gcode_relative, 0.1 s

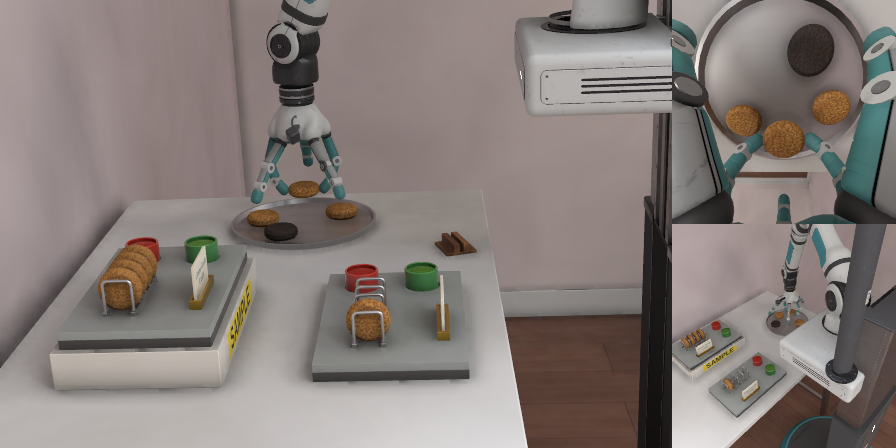R 525 -224 62, 0 0 -100, 63 -78 0, 158, tips 0 -119 127, 110 -36 131, 21 28 148, -69 94 130, -34 -10 148. Base. Camera 234 1607 617, 12 -94 -32, -99 -11 -6

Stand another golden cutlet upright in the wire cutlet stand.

G91 G1 X-8.6 Y26.5 Z3.1
